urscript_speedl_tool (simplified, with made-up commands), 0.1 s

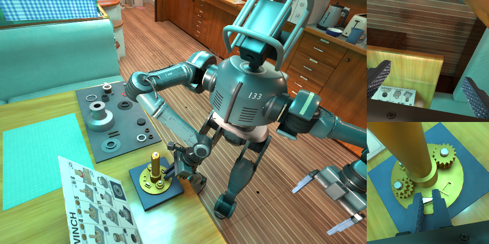R -3 708 442, -57 82 -5, -9 1 100, 15. L 407 519 238, -31 94 -13, 39 1 -92, 110. Base. Camera 772, 6 68 73, 100 -9 0

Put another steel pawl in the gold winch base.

right: speedl(in_tool([-0.006, 0.000, 0.008, 0.00, 0.00, 0.00]), a=5)
right: rq_move(255)
left: speedl(in_tool([0.000, 0.000, 0.000, 0.00, 0.00, 0.00]), a=5)
left: rq_move(0)
set_base([0.000, 0.000, 0.00])
